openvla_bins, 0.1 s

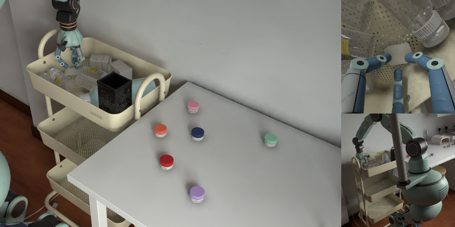R -376 -192 1525, -6 79 61, -81 -40 43, 30, tips 0 -23 147, 20 11 146, -20 11 146. Base. Camera 821, 6 -78 -62

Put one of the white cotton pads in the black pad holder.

127 132 131 128 128 128 55 128 128 128 128 128 128 128 128 128 128 128 128
